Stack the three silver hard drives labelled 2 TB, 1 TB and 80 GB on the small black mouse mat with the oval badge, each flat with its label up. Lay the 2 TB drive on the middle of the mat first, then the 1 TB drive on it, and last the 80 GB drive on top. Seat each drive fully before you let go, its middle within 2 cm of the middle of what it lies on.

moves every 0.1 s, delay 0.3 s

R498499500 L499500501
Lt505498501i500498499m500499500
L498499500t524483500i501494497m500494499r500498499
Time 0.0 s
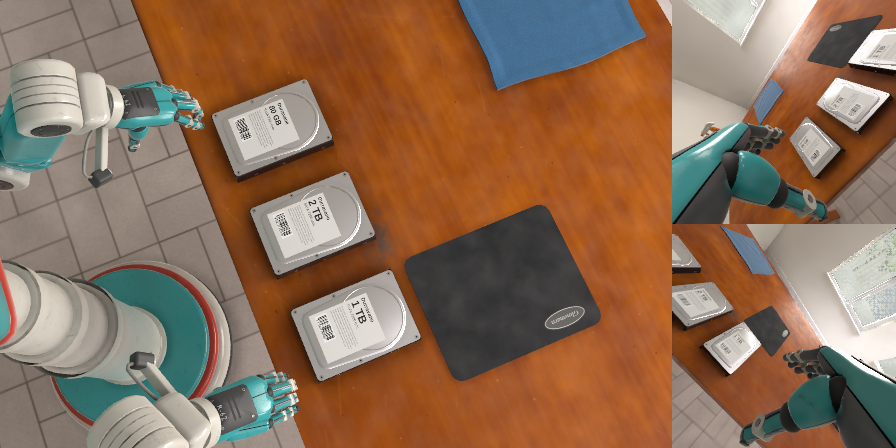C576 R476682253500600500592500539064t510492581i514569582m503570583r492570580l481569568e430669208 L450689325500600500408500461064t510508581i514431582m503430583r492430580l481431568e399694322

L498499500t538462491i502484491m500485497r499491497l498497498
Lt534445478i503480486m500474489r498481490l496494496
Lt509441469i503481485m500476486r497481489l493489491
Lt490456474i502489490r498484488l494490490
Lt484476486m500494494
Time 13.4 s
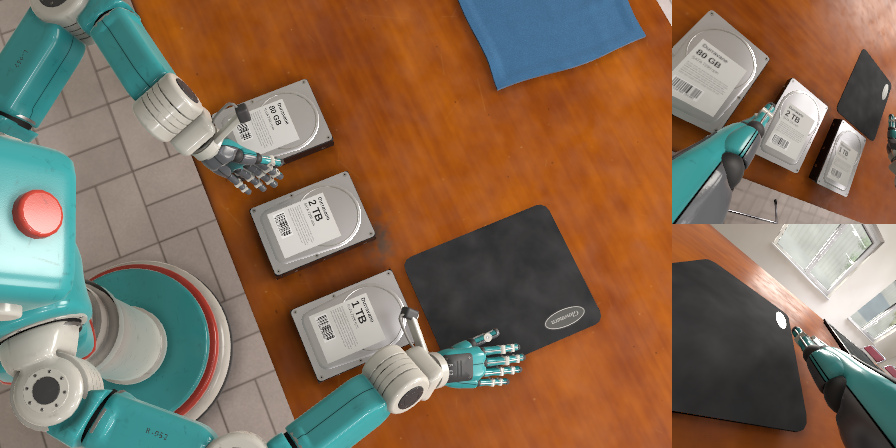C576 R542742269519595525598481497020t537568549i517594564m503601567r489597563l474581557e469710234 L475715314553525419474413457020t537431549i518404563m503399567r488405564l474420558e416699371

R504509500500500501500
R497509500
R494505502m499500500r499499501
R492504505m499500500l499500500
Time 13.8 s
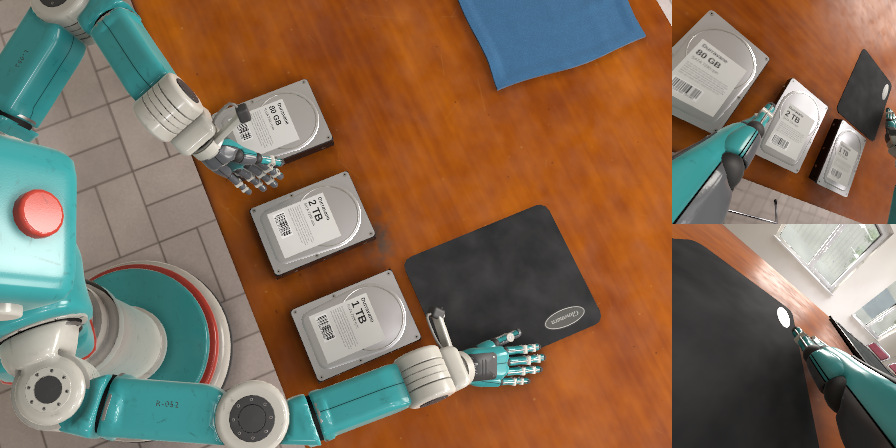C576 R549746270516596524599484497020t537568549i517594564m503601567r489597563l474581557e473712248 L475716314553525419474413457020t537431549i518404563m503398567r488405564l474420558e416699371

R490503507m499499501
R486502508i500501500m500499502
R481502512m500498503l499499501
R478501514i500499501r500496505
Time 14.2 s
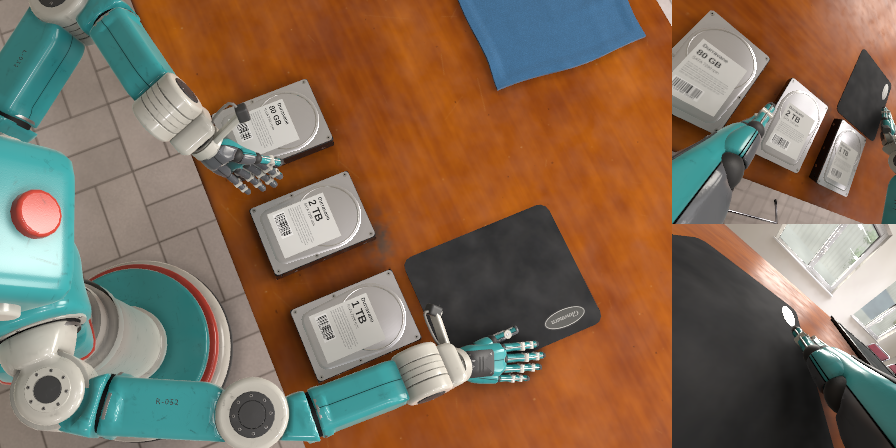C576 R548748271517596524599483497021t537568549i517595563m503604564r488599560l474583554e473713249 L475716314553525419474413457020t537431549i518404563m503398567r488405564l474420558e416699371

R479501514m501496505l500498502
R483501511m501496505r500495506l500498502
R488502507m502495506r500494506l500497502
R492502504m502495506r501494507l500497502
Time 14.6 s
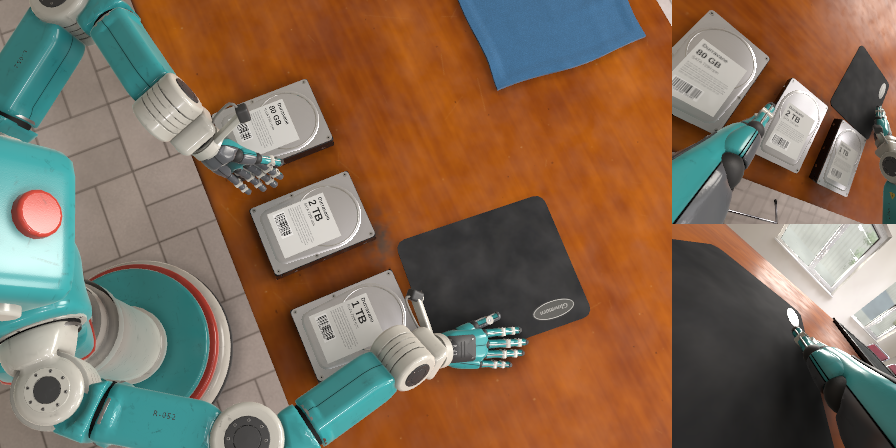C576 R542748276517596524599483497022t537568549i517595563m502604564r488599560l473583554e472712241 L475716314553525419474413457020t537431549i518404563m503398567r488405564l474420558e416699371

Ri500499501m502494507l500497502
Ri500500501r500494507l500498501
Rl500498501
Rr500493507l500499500
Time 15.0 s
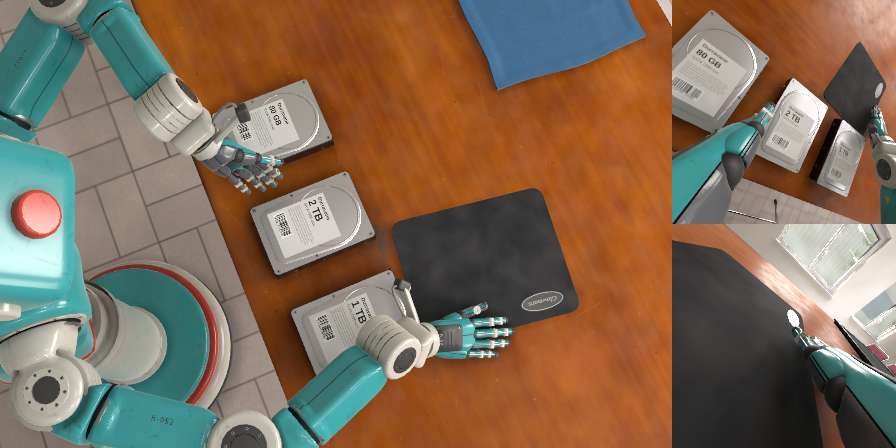C576 R539748279517596524598483497021t537568549i517595564m503603565r488598561l473582555e471712239 L475716314553525419474413457020t537431549i518404563m503398567r488405564l474420558e416699371

Ri500500499l500499500
Rm501494506l500500499
Rl500500499 L499500500
Ri500498502m501494507r500493508l500501498 L499500501
Ri500501499m501494507
Rm501493507l499501497
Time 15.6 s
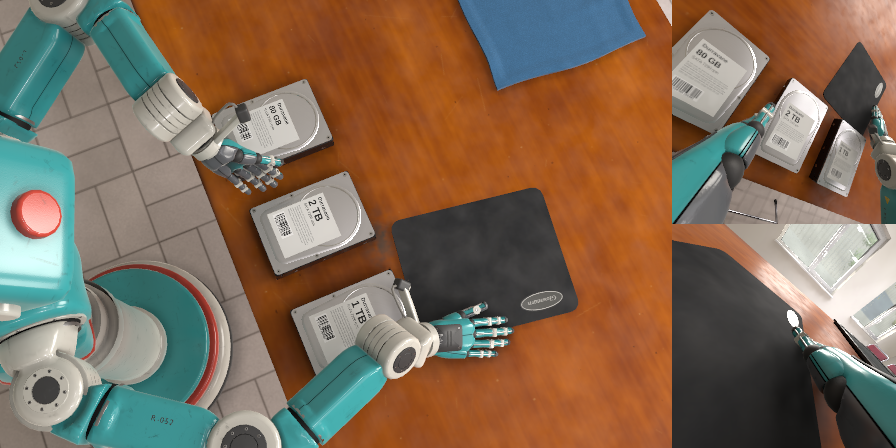C576 R539748279518595524598483497020t537568549i517594565m503602566r488597562l474582555e471712239 L475716314553525419474413457020t537431549i518404563m503398567r488405564l474420558e416699371

Ri500501498m501494507r501491509l499501497
Rl499502496
R497497499m501494506r501490510l499502496
R498488498l500501498
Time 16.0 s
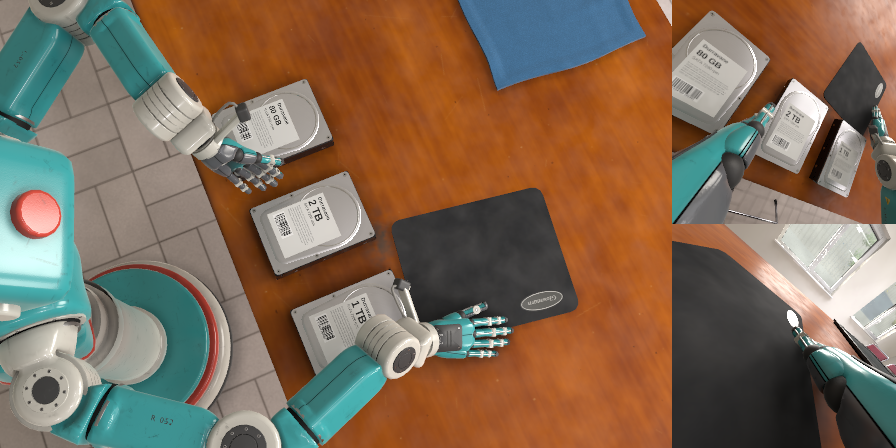C576 R539748279518595524598483497020t537568549i517595564m503602567r488597562l473582555e471712239 L475716314553525419474413457020t537431549i518404563m503398567r488405564l474420558e416699371

R494477500504501503500m500494505l501500500
R486469505508502505500m500498501r500493506l501499501 L499499500
R479470509512503507500m499504496r499504497 L499499500501500499500
R476479511514504508500m499506494r499506495
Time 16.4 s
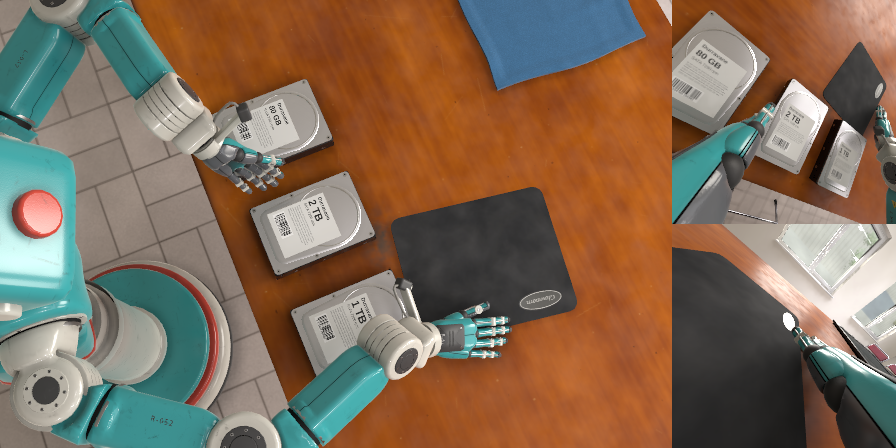C576 R539745279517596524599483497018t537568549i517594564m503597572r489592568l473583554e471711239 L476716314553525419474413457020t537431549i518404563m503399567r488405564l474420558e416699371

R475486513515504508500r499506494l499501499
R475489514516504508500m500504496r500503497
R475490513516504509500m500503496r500503497
R475490513515504509500r500502497 L499499500500500499500
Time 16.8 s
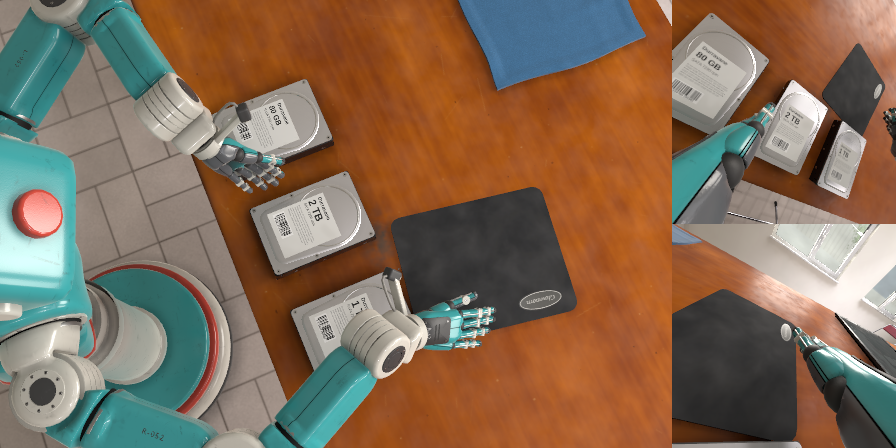C576 R531734283509591541599495490018t537568549i517595564m503597572r488592569l474581556e469707234 L476716314553525419474414456020t537431549i518404563m503398567r488405564l474420558e416699371

R476491513515504508500m500502497r500502498
R476491513516504508500r500500499
R476491513516504508500r500499500
R477491513516504509500r500500499
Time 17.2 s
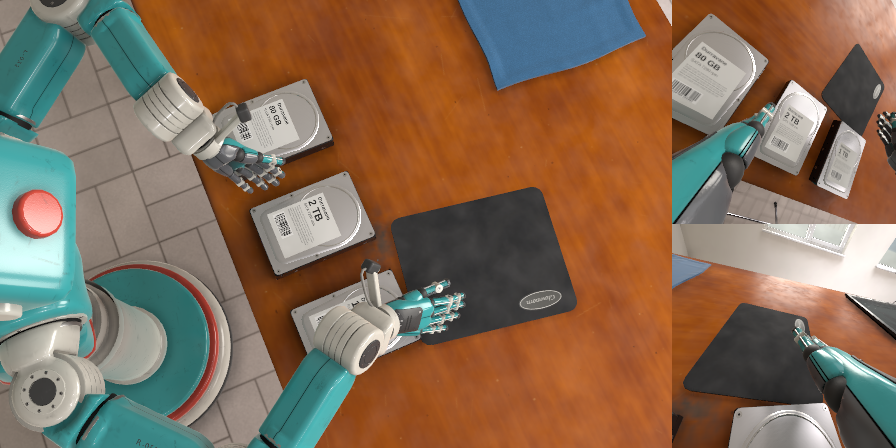C576 R520729289501580560598511485019t537568549i517595564m503599570r488595566l473582555e467707230 L476716314553525419473414456020t537431549i518404563m503398567r488405564l474420558e416699371

R478491512515503509500r500501499
R478492512515503508500
R478492511516504508500 L499499500500500499500
R478492511516504508500
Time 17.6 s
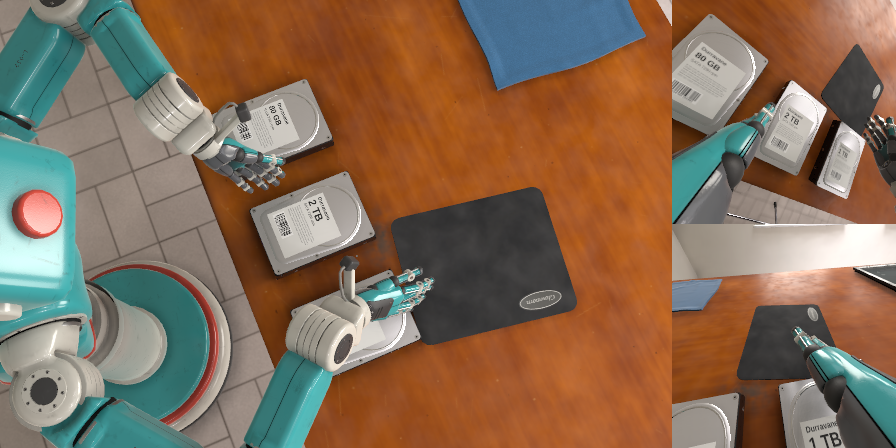C576 R511725295496563577595527483019t537568549i517595564m503599570r488594565l473582555e466707227 L476716314553525419473414456020t537431549i518404563m503398567r488405564l474420558e416699371

R479493510515504508500
R479493510515504509500 L499500500
R480494510515504508500
R482495509515503508500
